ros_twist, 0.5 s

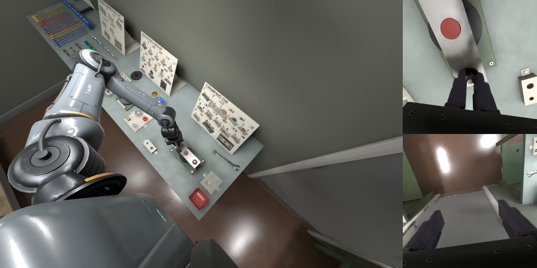R 355 -504 611, 0 0 -100, 0 100 0, 94. L 269 325 121, 0 0 -100, -86 51 0, 16. Base. Head 45 69. Camera 200 39 930, 26 26 -93, 71 -71 0

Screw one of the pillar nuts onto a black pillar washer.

right_twist: {linear: {x: 0.000, y: 0.000, z: 0.000}, angular: {x: 0.00, y: 0.00, z: 0.00}}
right_gripper: {position: 0.094}
left_twist: {linear: {x: 0.000, y: 0.000, z: 0.000}, angular: {x: 0.00, y: 0.00, z: 0.01}}
left_gripper: {position: 0.031}
cmd_vel: {linear: {x: 0.000, y: 0.000}, angular: {z: 0.000}}
head: {pan: 0.00, tilt: 0.00}
